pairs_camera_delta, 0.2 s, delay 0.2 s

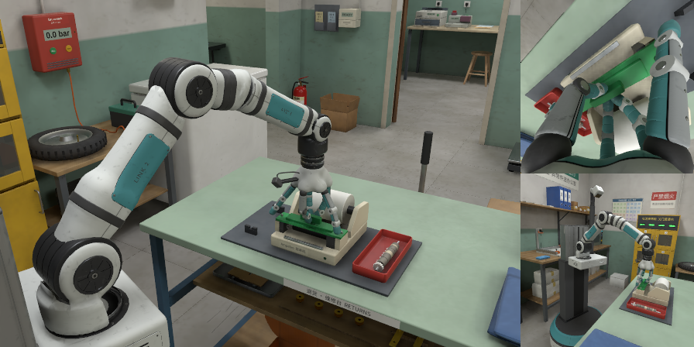R 135 115 1258, 2 92 39, 54 -34 77, 8, tips 0 -12 145, 99 -32 140, 6 11 145, -6 11 145, -89 -29 145. Camera 711, -2 -92 -39

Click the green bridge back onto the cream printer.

position x=+0 y=+0 z=+0 rotation rx=+0.0 ry=+0.0 rz=-0.2 grip=-5 thumb thumb_x=+0 thumb_y=-1 thumb_z=+0 index index_x=+1 index_y=+0 index_z=-1 middle middle_x=+0 middle_y=+0 middle_z=+0 ring ring_x=+0 ring_y=+0 ring_z=+0 little little_x=+0 little_y=+0 little_z=+0
